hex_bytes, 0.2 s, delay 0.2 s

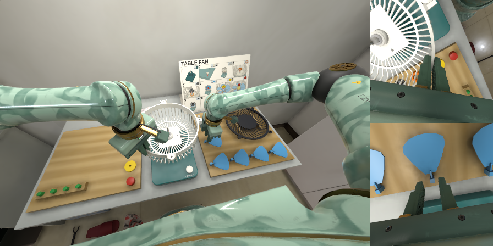R 112 510 308, 0 100 0, 21 0 -98, 26. L -128 369 173, 1 100 1, -55 1 -84, 4. Base. Camera 1366, 0 79 61, 100 0 0

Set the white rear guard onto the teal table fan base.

800800800800800800C497FE7FF80D7C87F07FAC77800800800
